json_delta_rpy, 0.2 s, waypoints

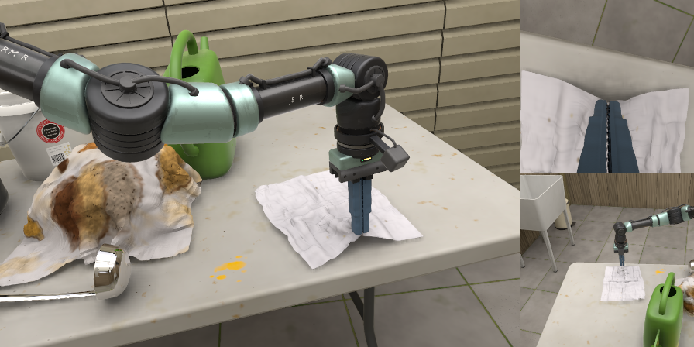R 378 -434 42, -2 -2 -100, -72 70 0, 1. Camera -149 -588 444, 75 47 -47, 47 -87 -12

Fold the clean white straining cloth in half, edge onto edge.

{"arm": {"position": {"x": 14.7, "y": 15.0, "z": 32.0}, "rotation": {"roll": -1.2, "pitch": 1.9, "yaw": 0.0}, "grip": 0.00}}
